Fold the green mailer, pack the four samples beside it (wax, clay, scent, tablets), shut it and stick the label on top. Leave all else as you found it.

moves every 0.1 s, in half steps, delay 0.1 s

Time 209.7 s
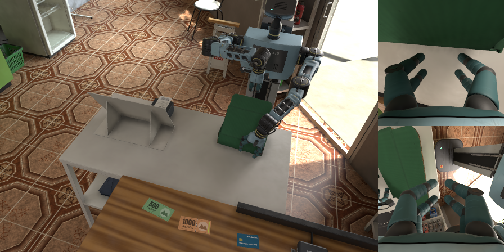C544 R589720556510596525536473589013t519486631i519515631m481514632r481486631e532683595 L579776498476597510589526463060t518538631i519463631m481463631r481538631e642713551

hold
hold
hold
hold
R504514515499500502500 L505496511
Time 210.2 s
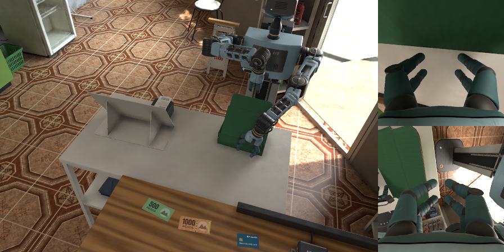C544 R589720555510596525536473589013t519486631i519515631m481514632r481486631e532683595 L577776499476597510589526463060t518538631i519463631m481463631r481538631e640714552

R509530523496498502500 L507498514
R509542523 L510498521
R507542514496498502500 L512498522
R500538500497500501500 L509498518
R493532488
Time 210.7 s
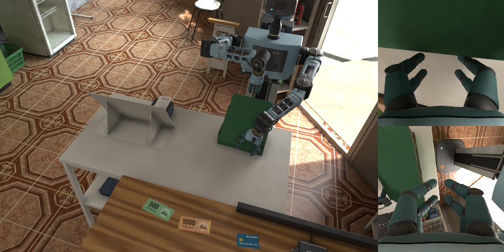C544 R590725558509597524536475590013t519486631i519515631m481514632r481486631e529685596 L578776501476597509589526463060t518538631i519463631m481463631r481538631e647714548

R493522488 L503498507
R496512492
hold
hold
hold
